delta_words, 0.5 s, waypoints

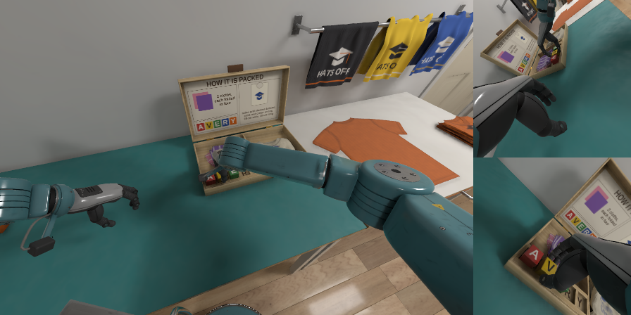R -51 487 378, 0 100 0, -32 0 95, 32, tips 15 25 124, 21 71 126, 4 72 125. L -305 450 217, 0 100 0, -60 0 -80, 47, tips 15 -16 124, 22 -78 125, 4 -78 125. Base. Head 10 47. Camera 1327, 0 73 69, 100 0 0

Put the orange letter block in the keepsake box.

R up 3 ccw 1 open 7t500496500i500502500m500501500 L right 0 cw 1 open 1t500500500i500500500m500501500 B500500500
